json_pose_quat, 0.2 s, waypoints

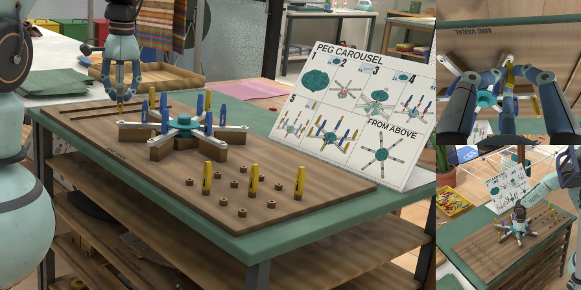R 358 219 969, 1 1 -100, 54 84 1, 11, tips 0 -11 146, 13 8 147, -12 6 147. Base. Camera -295 -907 1302, 62 71 -32, 77 -63 8
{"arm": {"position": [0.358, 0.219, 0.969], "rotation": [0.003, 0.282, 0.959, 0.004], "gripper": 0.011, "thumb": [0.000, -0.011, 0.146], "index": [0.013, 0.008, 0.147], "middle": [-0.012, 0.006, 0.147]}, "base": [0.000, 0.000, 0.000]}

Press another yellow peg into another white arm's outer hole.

{"arm": {"position": [0.358, 0.219, 0.968], "rotation": [0.003, 0.283, 0.959, 0.005], "gripper": 0.000, "thumb": [0.000, -0.004, 0.143], "index": [-0.003, 0.003, 0.140], "middle": [0.003, 0.001, 0.139]}}
